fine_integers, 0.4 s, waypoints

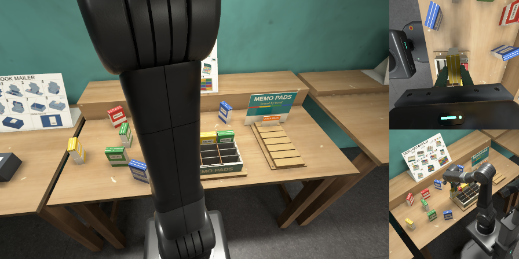R 419 23 238, 4 1 -100, 100 7 4, 30. Base. Head -6 44. Camera -88 -9 698, 71 -8 -70, -11 -99 0
41882,2287,23816,21249,22868,528,2974,0,0,0,-1096,7709

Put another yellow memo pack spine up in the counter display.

42547,-4800,23672,21927,22005,539,2377,-13,-10,0,-1079,7708
